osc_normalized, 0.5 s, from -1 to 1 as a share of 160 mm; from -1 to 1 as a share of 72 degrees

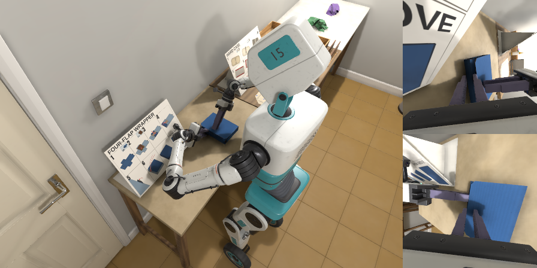R 429 -66 60, -5 58 -81, 6 -81 -58, 20. L 463 -14 29, 6 -79 -61, 5 -61 79, 20. Base. Camera -186 724 1207, 43 -47 -77, -74 -67 0

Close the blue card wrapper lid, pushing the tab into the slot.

[0.004, -0.002, 0.002, 0.000, 0.000, 0.000, 0.69, -0.010, 0.083, -0.023, 0.000, 0.000, 0.000, 0.69, 0.000, 0.000, 0.000]
